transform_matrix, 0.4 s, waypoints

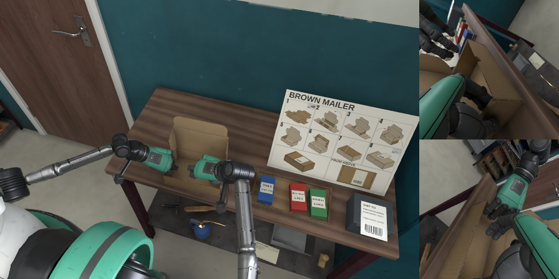R 450 -215 893, 34 2 -94, 2 100 3, 72, tips 15 3 124, 24 90 125, 7 90 125, -10 40 66, -22 39 60. L 480 -50 824, 41 0 -91, 0 100 0, 5, tips 15 -35 124, 24 -55 125, 7 -54 125, -9 -40 60, -20 -39 55. Base. Camera -8 -388 1737, 58 21 -79, 33 -95 -1
right matrix: -0.940 0.022 0.340 0.450 0.032 0.999 0.025 -0.215 -0.339 0.034 -0.940 0.893; gripper: 0.072; thumb: 0.015 0.003 0.124; index: 0.024 0.090 0.125; middle: 0.007 0.090 0.125; ring: -0.010 0.040 0.066; little: -0.022 0.039 0.060
left matrix: -0.911 -0.004 0.413 0.480 -0.003 1.000 0.003 -0.050 -0.413 0.002 -0.911 0.824; gripper: 0.005; thumb: 0.015 -0.035 0.124; index: 0.024 -0.055 0.125; middle: 0.007 -0.054 0.125; ring: -0.009 -0.040 0.060; little: -0.020 -0.039 0.055
base: 0.000 0.000 0.000

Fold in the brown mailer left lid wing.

right matrix: -0.940 0.023 0.339 0.450 0.033 0.999 0.024 -0.215 -0.339 0.034 -0.940 0.892; index: 0.024 0.091 0.125; ring: -0.010 0.040 0.065; little: -0.021 0.039 0.059
left matrix: -0.908 -0.004 0.419 0.497 -0.001 1.000 0.008 -0.078 -0.419 0.007 -0.908 0.824; gripper: 0.000; thumb: 0.017 -0.051 0.119; index: 0.022 -0.048 0.123; middle: 0.006 -0.047 0.121; ring: -0.010 -0.041 0.057; little: -0.021 -0.040 0.052
